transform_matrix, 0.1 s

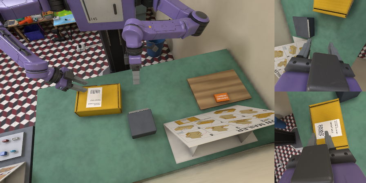R 491 -112 135, 0 64 -77, 100 1 1, 31. L 490 146 181, 42 0 -91, -91 -1 -42, 60. Camera 873 140 779, -46 1 -89, 6 100 -2
right matrix: -0.010 1.000 0.000 0.491 0.768 0.007 0.640 -0.112 0.640 0.006 -0.768 0.135; gripper: 0.031
left matrix: 0.009 -0.907 0.420 0.490 -1.000 -0.010 -0.002 0.146 0.006 -0.420 -0.907 0.181; gripper: 0.060

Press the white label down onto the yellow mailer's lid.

right matrix: -0.005 1.000 -0.008 0.495 0.767 0.009 0.641 -0.172 0.641 -0.003 -0.767 0.150; gripper: 0.045
left matrix: 0.009 -0.908 0.420 0.490 -1.000 -0.010 -0.001 0.145 0.005 -0.420 -0.908 0.180
